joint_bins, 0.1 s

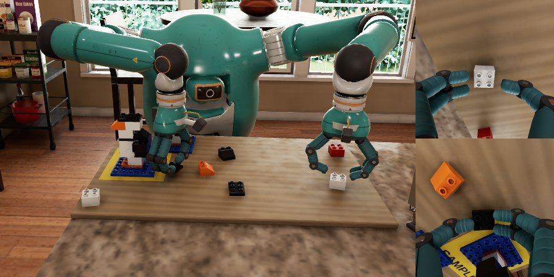R joints 118 49 -84 90 102 -85 98, 526 -71 28, 0 0 -100, 85 -53 0, 26, tips 0 -23 129, 12 19 130, -12 19 130. L joints 118 67 -93 79 -72 84 -76, 583 275 39, -1 0 -100, -35 -94 1, 43, tips 0 31 130, 12 -29 131, -12 -29 131. Torso joints 419. Base. Camera 1361 -25 438, -93 3 -38, 3 100 1

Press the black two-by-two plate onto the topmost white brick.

133 131 132 131 133 122 125 21 128 129 128 128 128 128 128 128 128 128 128 128 128 128 128 128 87 128 128 128 128 128 128 128 128 128 128 128 128 128
